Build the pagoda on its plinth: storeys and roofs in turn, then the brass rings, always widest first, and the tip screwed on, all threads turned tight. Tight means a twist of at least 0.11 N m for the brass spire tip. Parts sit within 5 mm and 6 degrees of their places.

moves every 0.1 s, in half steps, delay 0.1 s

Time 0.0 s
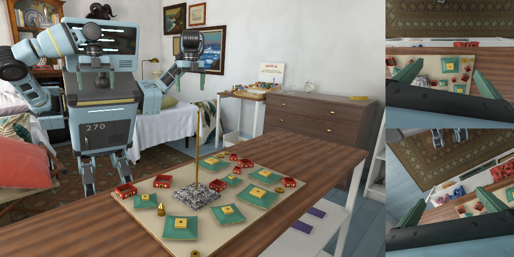C517 R402536501500600501587500549110e337511472 L498539524500600499587500550110e494505598

hold
R500494500e513512489 L500494500
R499480502e533524478 L499480502e494478503
R499464502e533510482 L499462502e491462504
R499452502e517478498 L499450502498500499500e489454503
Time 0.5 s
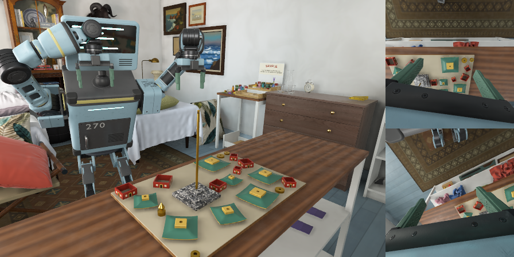C517 R402530501500600500587500550110e341514469 L498533524500600499587500550110e492500599

R499446502498500499500e502458508 L499446502e488452500
R500454500e498456508 L500454500e490456497
R501460498e496460507 L501460498e495458497
R502466497e498462503 L502466497e497460498
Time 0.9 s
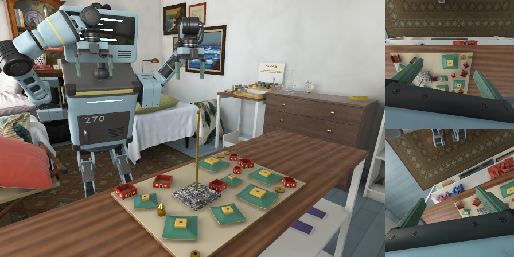C517 R402521501501600500587500550110e341505471 L498524524500600499587500550110e490490599

R501478498502500501500e496470500 L501478498502500501500e500466500
R501494498 L501496498
R501502498
hold
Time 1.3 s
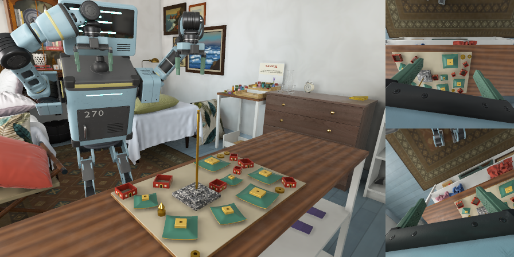C517 R402519500500600501587500550110e341501470 L498522524500600500587500550110e491486598

hold
hold
hold
L500498500
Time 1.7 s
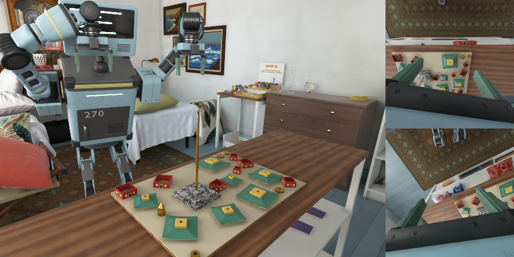C517 R402519501500600500587499550110e341501471 L498522524500600499587500550110e491486598

L503498499498502499500
L506496501495504497500
L508496502492508498500e496496516
L511496501490510497500e494494519
L513494501488510493500e496496523
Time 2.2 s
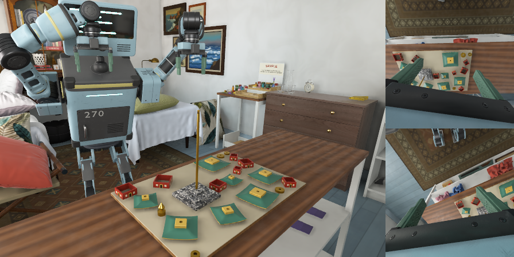C517 R402519501500600500587500550110e341501471 L499521524501600495589501546110e490486601

L518492501486512492500e496498528
L519490504484516491500e494498531
L521490503483518490500e494498535
L523488504482520487500e494498538
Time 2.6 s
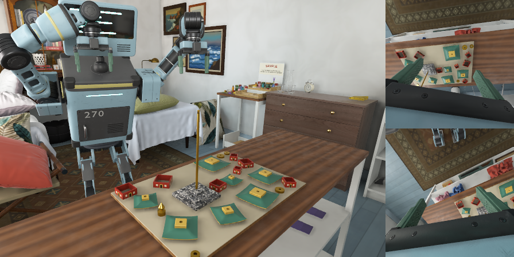C517 R402519501500600501587499550110e341501471 L503519524507598484593500536110e489485608

L525486505480520486500e495502541
L527484506479524484500e493504544
L528484507479526481500e493506549
L528482507478528478500e494508552
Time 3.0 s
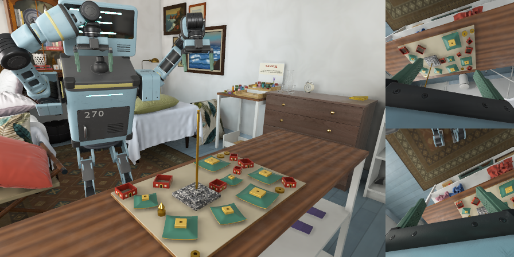C517 R402519501500600500587499550110e341501471 L510516526514593465598492518110e488486617

L528480507475528475500e493510553
L528478507475530472500e491514557
L527476509476532470500e491518557
L526476510475532467500e493522556
